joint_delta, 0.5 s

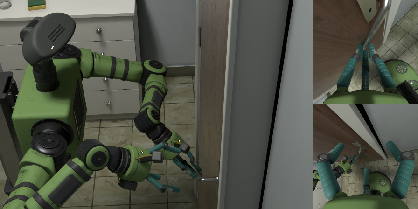R joints 78 105 -41 138 -83 61 28, 404 -315 1216, 80 20 -56, 24 -97 0, 102. L joints 70 11 -84 113 -148 85 74, 476 -99 969, 62 -31 -72, -41 -91 4, 17. Torso joints 735. Camera 392 -1180 2216, -2 75 -66, 100 -1 -4

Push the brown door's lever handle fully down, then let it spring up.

R498498496493499498495500 L541523541520579517475497
